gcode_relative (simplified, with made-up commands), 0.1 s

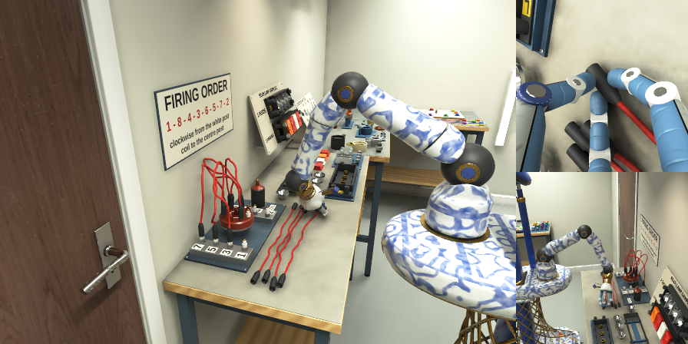R 447 -243 19, -21 -67 -71, 22 68 -71, 14, tips 0 -16 147, 16 6 149, -12 3 149. Base. Camera 271 894 623, 32 -87 -37, -94 -34 -3

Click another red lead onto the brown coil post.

G91 G1 X0.0 Y0.0 Z0.0 A0.0 B0.0 C0.0 S0.0
M100 (middle) -5.5 7.3 2.6
